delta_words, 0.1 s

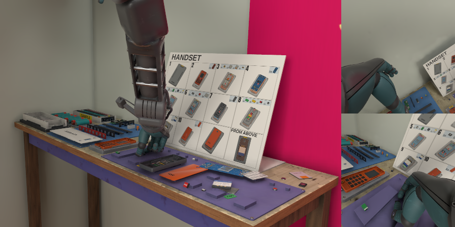R -71 299 959, -31 93 19, 43 -4 90, 3, tips 18 33 106, 18 60 108, 6 43 74, -10 40 66. L -177 -149 1178, 0 100 0, -72 0 -69, 96, tips 15 12 123, 21 -106 124, 4 -106 125, -13 -107 122. Base. Camera 296, 0 18 98, 100 -2 0

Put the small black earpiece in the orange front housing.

R down 2 near 1 tipaway 0 open 1t498500501i500500500m500500500r500500499 L right 0 B500500500
